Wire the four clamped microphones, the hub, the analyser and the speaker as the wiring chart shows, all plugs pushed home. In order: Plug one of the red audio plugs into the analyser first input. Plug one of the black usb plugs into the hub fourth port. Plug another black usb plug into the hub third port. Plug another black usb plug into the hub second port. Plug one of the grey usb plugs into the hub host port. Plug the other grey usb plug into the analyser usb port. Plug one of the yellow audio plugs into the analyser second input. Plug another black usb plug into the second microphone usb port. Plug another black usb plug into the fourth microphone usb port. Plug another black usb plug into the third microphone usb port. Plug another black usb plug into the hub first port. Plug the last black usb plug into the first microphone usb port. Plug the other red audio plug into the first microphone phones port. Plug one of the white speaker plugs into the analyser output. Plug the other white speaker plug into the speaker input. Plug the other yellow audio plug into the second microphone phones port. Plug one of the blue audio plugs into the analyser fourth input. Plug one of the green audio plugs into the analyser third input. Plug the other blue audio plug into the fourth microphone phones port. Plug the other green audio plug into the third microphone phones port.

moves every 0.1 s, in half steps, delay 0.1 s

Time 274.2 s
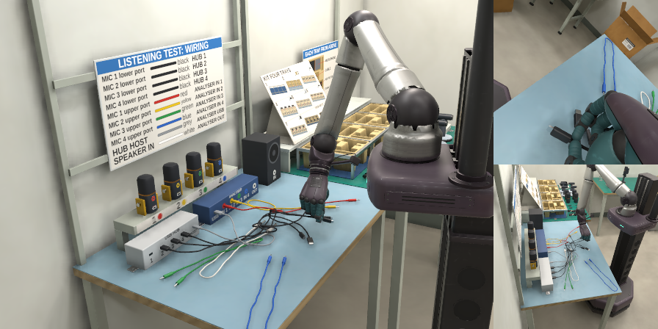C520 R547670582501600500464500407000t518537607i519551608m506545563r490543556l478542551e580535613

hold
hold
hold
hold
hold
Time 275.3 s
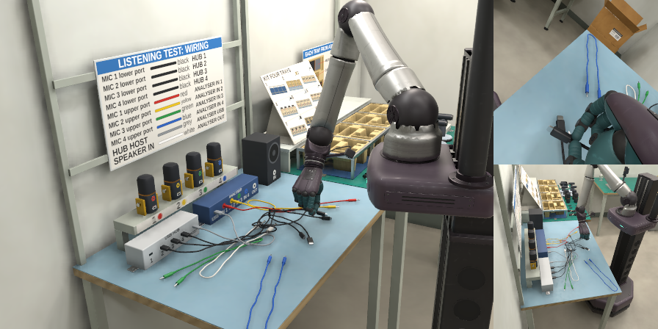C520 R540661579505600497450500413000t518537607i519551608m506545563r490543556l478542551e574526606

R409402475488568489500
R408418481489572492500
R406438491493572496500
R407456497494574499500
R407468503496574499500e506490491
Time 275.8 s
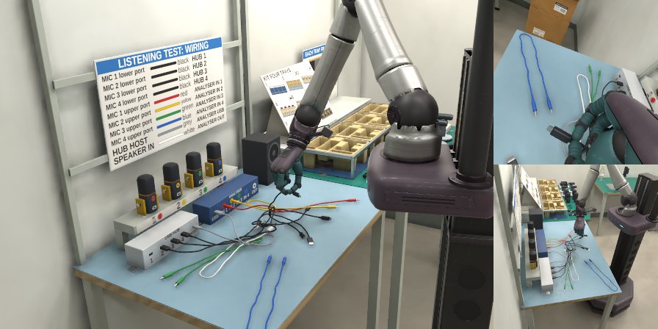C520 R522643574509599487417500445000t518537607i519551608m506545563r490543556l478542551e574512593

R411476506498572500500e509502506
R427484507500560500500e511510517
R445490507500546500500
R462492506500536498500
R470502498501530496500e554566583
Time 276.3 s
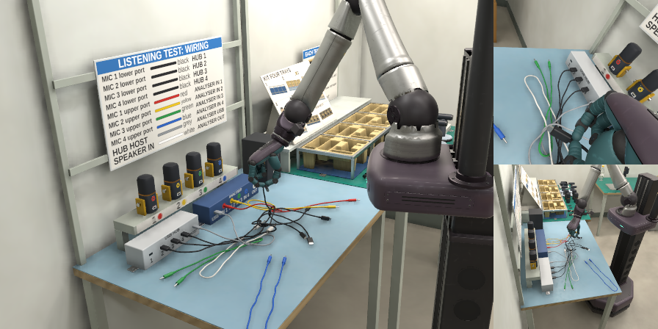C520 R504638575502598482401500489000t517537607i519551608m506545563r490543556l478542551e576513594

R469496500501532496500e591618625
R460490508500542492500e576622618
R449480518499556487500e526588573
R444486515498564479500e468544526
R443492511495566474500
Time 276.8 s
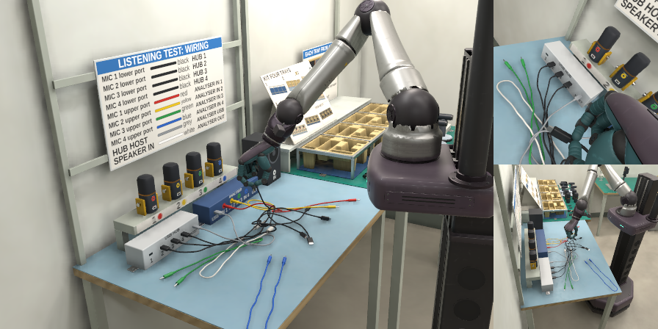C520 R498637576503598481401506513000t517537607i519551608m506545563r490543556l478542551e586528611

R449498508490566471500
R453498509486566470500
R459500510483564472500
R462502508479564471500
R465504509475562472500
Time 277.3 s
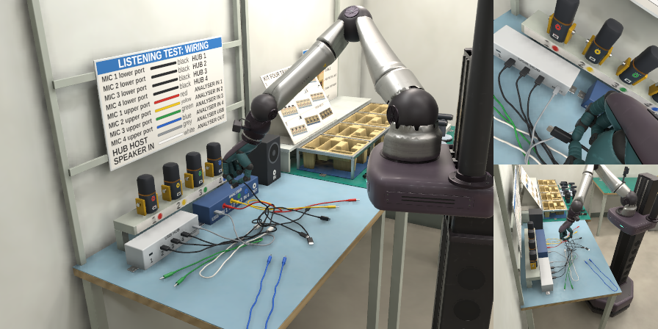C520 R486637578511594469423528558000t517537607i519551608m506545563r490543556l478542551e571532609

R467504510473562474500
R469504512470562475500
R471504512468562477500
R473506513465560481500
R475506511462560484500
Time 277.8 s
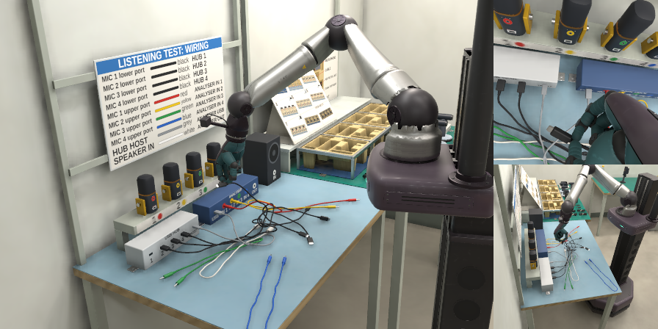C520 R479638580508584446461553575000t517537607i519552608m506545563r490543556l478542551e564539611

R477508512460560488500
R480508510459560490500
R481508510458560493500
R481510510458560497500
R481510510459560502500
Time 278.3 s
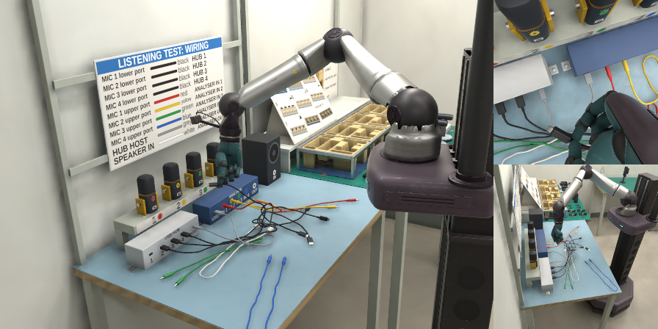C520 R474639581487565425496575566000t517537607i519552608m506545563r490543556l478542551e565549615

R482508509458560504500
R484508507460558508500
R485508505463554511500
R487508503469548512500
R489506504473542511500
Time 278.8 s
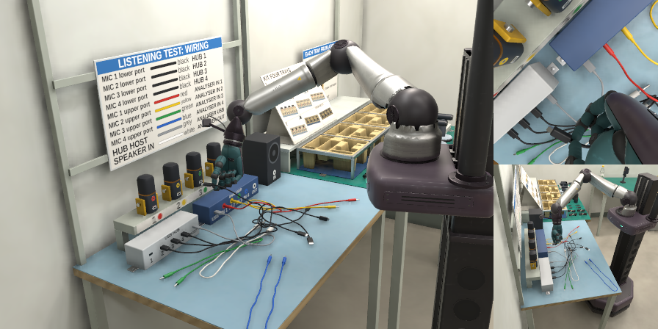C520 R469640583456544422514589543000t517537607i519552608m506545563r490543556l478542551e571556620

R492504500480534508500
R494502501484524507500
R498502500491516504500
R500500500495508503500
hold
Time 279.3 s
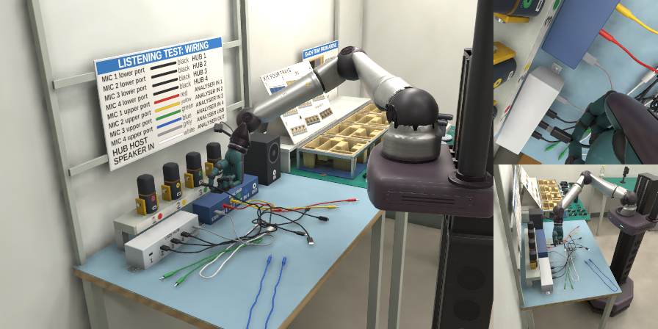C520 R466640584437530428516595526000t517537607i519552608m506545563r490543556l478542551e576561622

hold
hold
hold
R489512506
R472526515500500498500
R456542526
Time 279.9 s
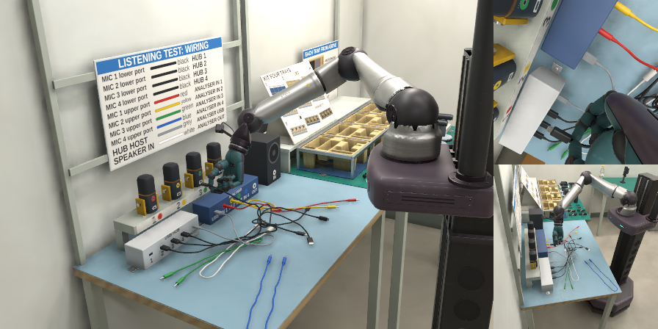C520 R466641584436529429516595525000t517537607i519552608m506545563r490543556l478542551e576561622

R444550533503500496500
R444550535
R448544534
R457534528500500498500
R469526520
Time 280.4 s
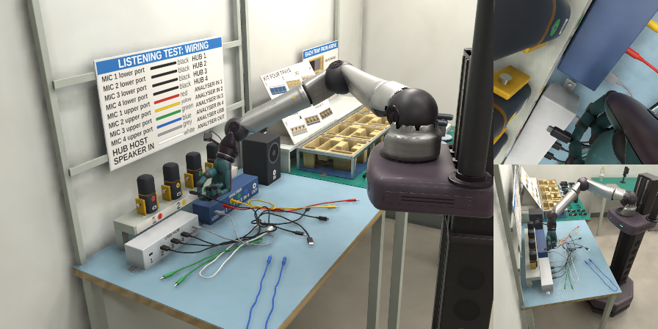C520 R456650590437531429518595526000t517537607i519552608m506545563r490543556l478542551e567572621

R481516512
hold
hold
hold
R500498498
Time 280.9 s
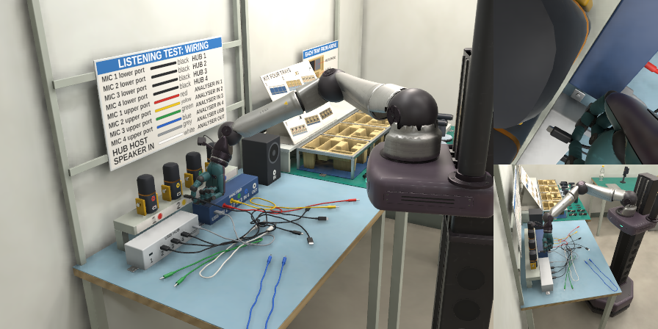C520 R451654593437531429518595526000t517537607i519552608m506545563r490543556l478542551e563576620

hold
hold
hold
R500496498
hold
hold
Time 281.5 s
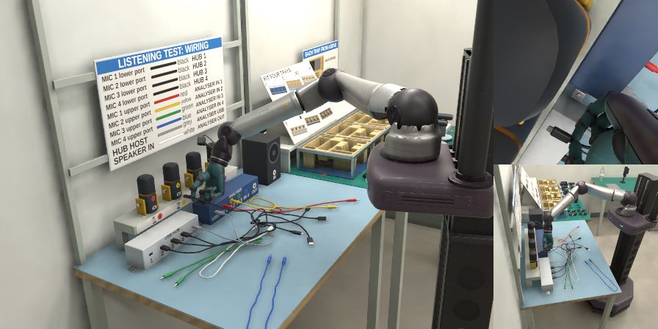C520 R451653593437531429518595526000t517537607i519552608m506545563r490543556l478542551e562576620

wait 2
R500498500502500500500
R497498504504500501500
R495498505
R493498507
R491498506
R491498506
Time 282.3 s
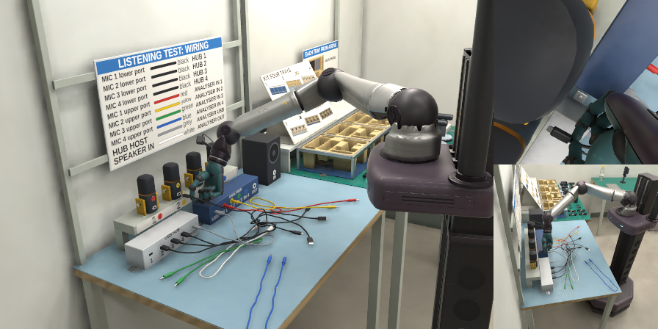C520 R450653594437532429518595527000t517537607i519552608m506545563r490543556l478542551e562576619

R491498504
R493498505
R493498503
R496498501
R496498501
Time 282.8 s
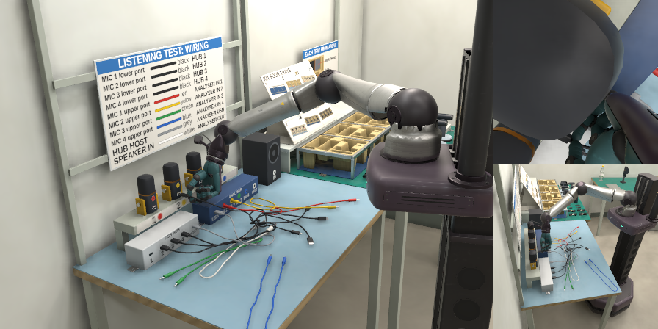C520 R448653595437532429518594527000t517537607i519552608m506545563r490543556l478542551e560577618

R495498503500502500500
hold
hold
R502498498500500500500
hold
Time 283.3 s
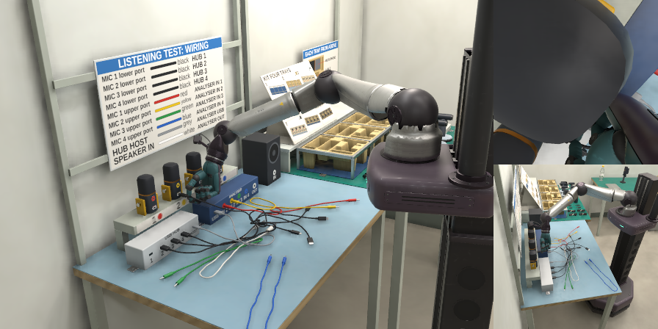C520 R448653595437532430518594527000t517537606i519552608m506545563r490543556l478542551e559577618

hold
hold
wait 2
R500498500t503518489i504484488
R496498501t503519488i504483487
R493498505
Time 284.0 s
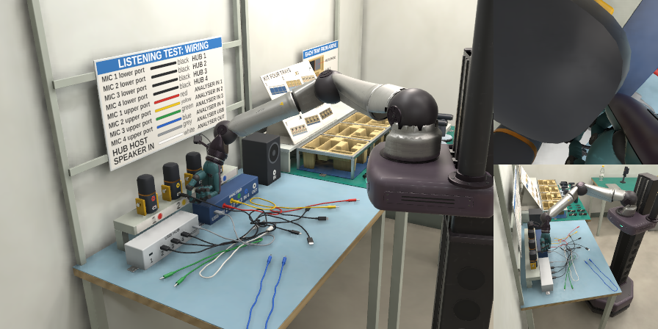C520 R448653595437532430518594527000t517537607i519552608m506545563r490543556l478542551e560577618

R488498508
R486498509
R483496511
R485496511
hold
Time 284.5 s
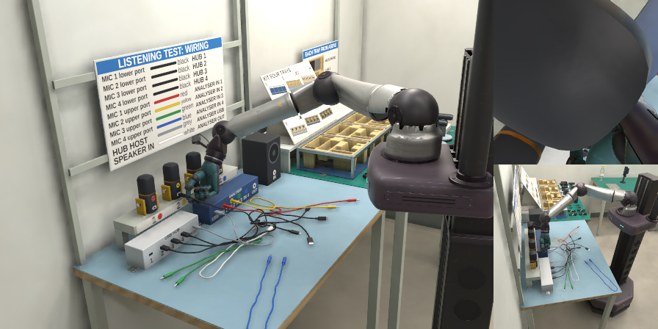C520 R447654596437533429519594527000t516538606i519552609m506545563r490543556l478542551e558578618

R491496506
hold
hold
R497498504
R500498500t504518489i504483487
R502498498t504513492i503489491m500500502r500499502l500499501
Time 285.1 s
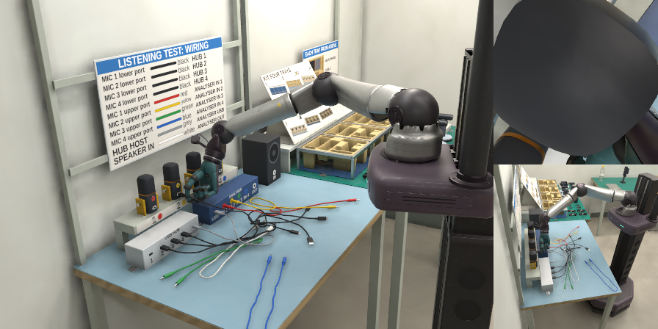C520 R446653596437533429519594527000t516538606i519552609m506545563r490543556l478542551e558578617

Rt502503498i500500497m500499507r500498505l501497503
Rt502495501i499509499r500496507l501498507
Rt502494502i499510500m500499508r500498507
Rt501493502i499509501m500500505l500500504
Rt500496500i499503501m500500503r500500502
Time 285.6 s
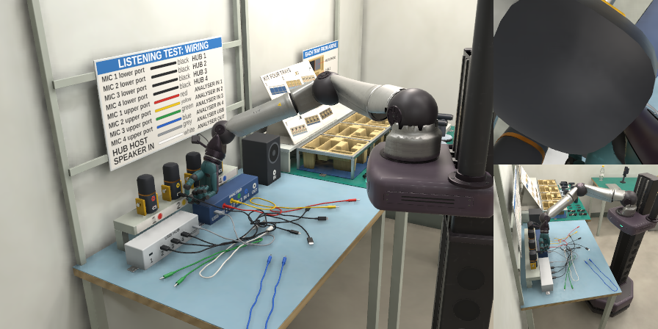C520 R446653596437532430518595527004t518533607i518561608m506543572r490540564l479539558e558578618

Rt500500499m500500502r500500502l500500501
R502496498i500499500
R507484497502504498500
R513472499505508497500t500499500
R527466497509520494500
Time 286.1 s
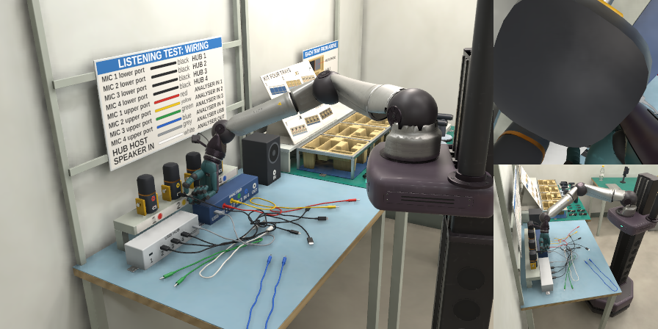C520 R447652596436534431520594528006t518532607i518562608m506543574r490540566l478539559e559575618

R544468495514530491500t500499500
R563476493517542485500
R575486491520552482500
R582492490521558478500e478336438
R586496491519562475500e457338411
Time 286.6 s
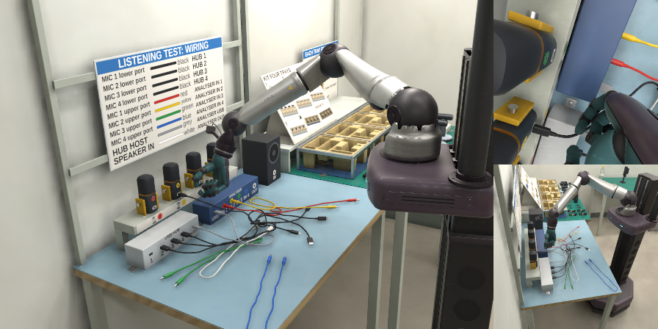C520 R456648596425546452534589531007t518531607i518562608m506543574r490540566l478539559e562557617

R585498493518562473500
R585498495516564471500
R583498495515564468500
R580498496511564468500
R580498496509564467500
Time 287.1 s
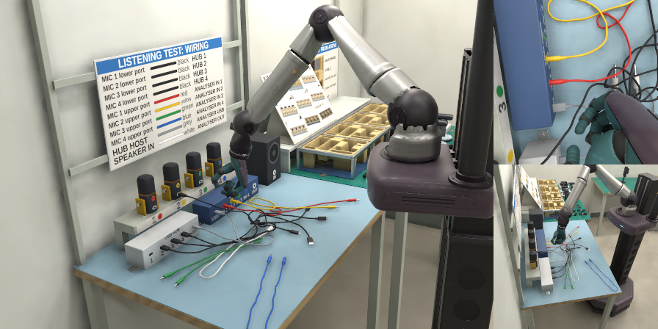C520 R473649596424564492562576519007t518531607i518562608m506543574r490540566l478539559e553529598

R580498496505564466500
R578500496503564466500
R577500495499564465500
R577502495495562464500
R576502497493562466500
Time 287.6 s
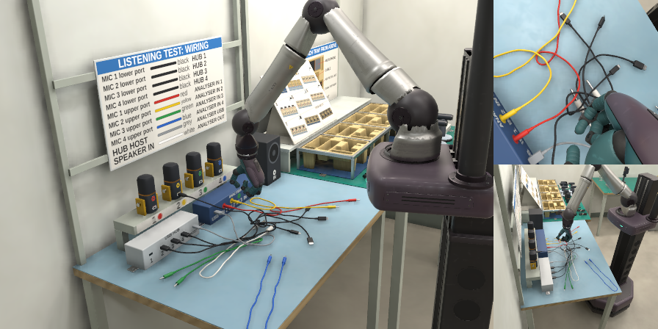C520 R489649597444580524580559489007t518531607i518562608m506543574r490540566l478539559e547522586

R576502497490562467500
R576502499488562469500
R576504499484562470500e519528547
R575504501481562472500e535538568
R575504503479562473500e550548584
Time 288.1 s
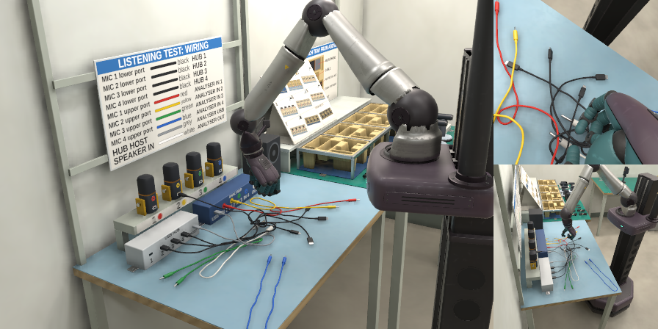C520 R505651597477591534577539450007t518531607i518562608m506543574r490540566l478539559e548524589

R577502504477562475500e561552588
R576502506474562476500e576556589
R576504506472562478500e588560588
R578504508471562482500e601564584
R578506508469564483500e614568581
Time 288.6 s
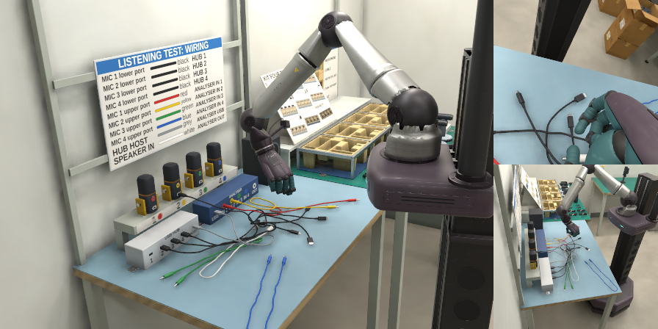C520 R523652598508598519549513414007t518531607i518562608m506543574r490540566l478539559e565536609

R580508508468562487500e627574575
R578516508467562491500e637584567
R576530508469558494500e642596556
R570546506472554496500e636612544
R554562505478542498500e612612531
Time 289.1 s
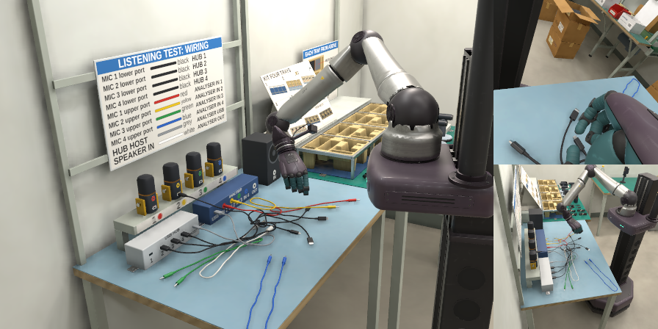C520 R538656599517598494513492401007t518531607i518562608m506543574r490540566l478539559e586549621

R538570502484530499500e576598520
R520568500
R511556498
R504536499
hold
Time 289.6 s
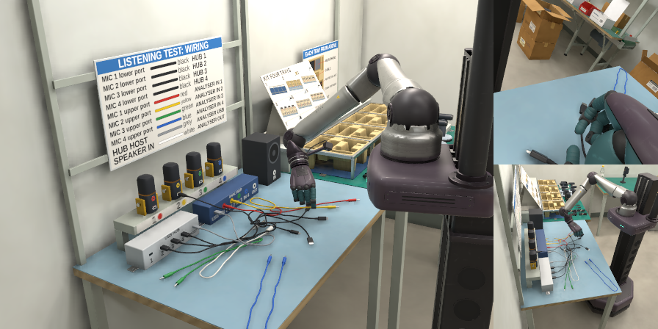C520 R544668599516597482496483402007t518531607i518562608m506543574r490540566l478539559e600567625

hold
hold
hold
R502502498508500500500t500501499i500499499
R504506501518500500500t500501500i500499500
R506510501533500499500
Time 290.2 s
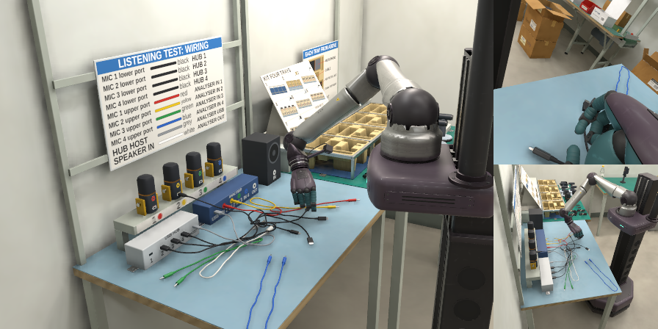C520 R544670599516597484496485401006t518531606i518562608m506543574r490540566l478539559e600569626

R505514503543500499500
R507518506549500498500
R507520506551500498500
R507522504549500500500
R507524504543498499500
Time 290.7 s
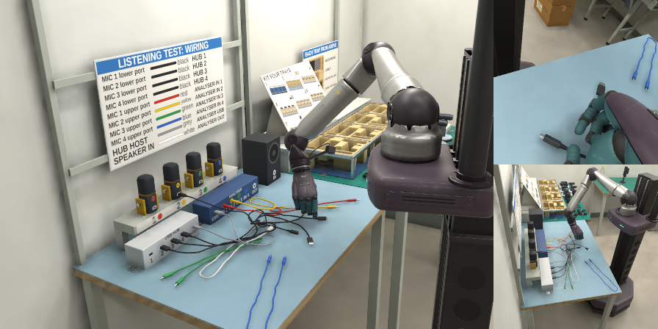C520 R545674602518597514496515401005t518532607i518562608m506543574r490540566l478539559e595558624

R506526501533498499500
R504526501522498501500
R502520500512500500500
R502514498t500504500i501494500
hold
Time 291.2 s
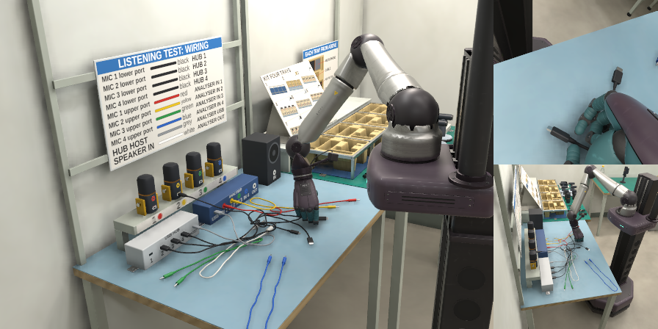C520 R546679603518593533497534406004t518533607i518560608m506543574r490540566l478539559e586552622

Rt500504500i501494500
Ri501494500
Rt500502500
Rt500502500i500497499
Rt500501498i500497498
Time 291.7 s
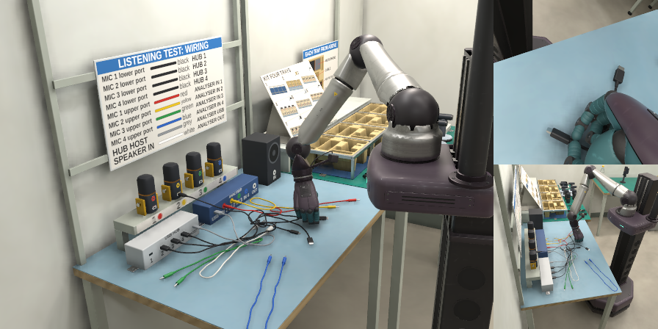C520 R546679603518593533497534406000t518537607i519553609m506543574r490540566l478539559e586552622

R500496500t501507495i502492494m500500497r500501498l501500498
R500490498t502512492i503487491r500500497
R500480498t502514491i501486490m500500497r500500497l501500497
R502472498t502513493i500489493m500500497r500500497
R502458498i502488492m500500497r500500497l500500498
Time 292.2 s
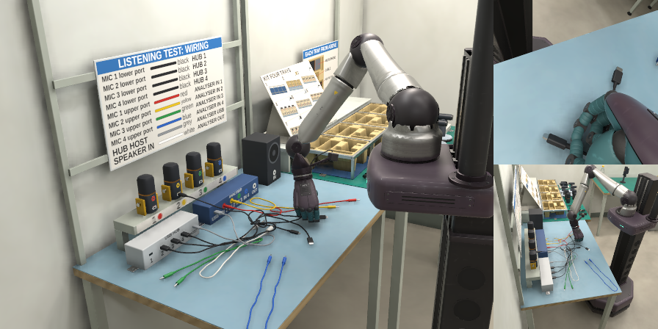C520 R546677603518593533497534406000t517539605i520549606m506543571r490540563l479539557e586551622

R502450498t502514492m500500497r500500497l500500498
R500460498t503514492m500500497r500500497l500501498
R500476498m500500497r500501497l501501498
Rm500500497r500501497l500501498
Rt502511494i502492494m500500497r500501497l500501498
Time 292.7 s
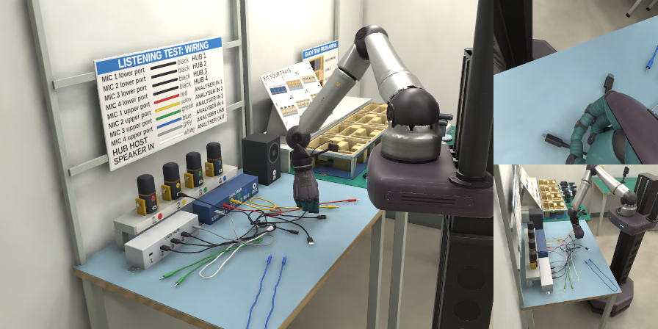C520 R546670603518593533497534406000t517539605i520549607m507543566r490540559l479540553e589546620

Rt501505497i501497497m500500497l500501498
Rt501500500i500501500m500500497r500501497l500501498
R502504500498502500500t501499500i500502501m500500499r500500499l500500499
R501512504492508500500t500496500i499506501m500500505r500500503l500500502
R502522511487514501500t500492502i499511501m500498508r500499509l501498507
